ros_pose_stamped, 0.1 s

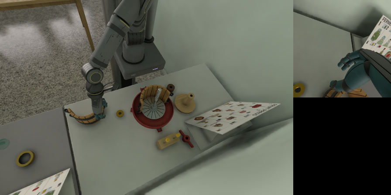R 375 -273 211, -14 22 -97, 79 -57 -24, 36, tips 13 15 104, 20 63 105, 5 64 105. Base. Camera 656 -251 832, -39 28 -88, 40 91 11
pose: {position: {x: 0.3747, y: -0.2727, z: 0.2108}, orientation: {x: -0.886, y: -0.445, z: 0.010, w: 0.131}}
gripper: {position: 0.0361}
thumb: {thumb_x: 0.0127, thumb_y: 0.0149, thumb_z: 0.1043}
index: {index_x: 0.0199, index_y: 0.0635, index_z: 0.1054}
middle: {middle_x: 0.0052, middle_y: 0.0638, middle_z: 0.1054}
base: {forward: 0.0000, left: 0.0000, turn_left: 0.000}

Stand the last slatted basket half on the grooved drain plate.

pose: {position: {x: 0.3682, y: -0.3007, z: 0.1996}, orientation: {x: -0.839, y: -0.529, z: 0.037, w: 0.123}}
gripper: {position: 0.0358}
thumb: {thumb_x: 0.0127, thumb_y: 0.0147, thumb_z: 0.1043}
middle: {middle_x: 0.0060, middle_y: 0.0636, middle_z: 0.1054}
base: {forward: 0.0002, left: -0.0003, turn_left: 0.000}
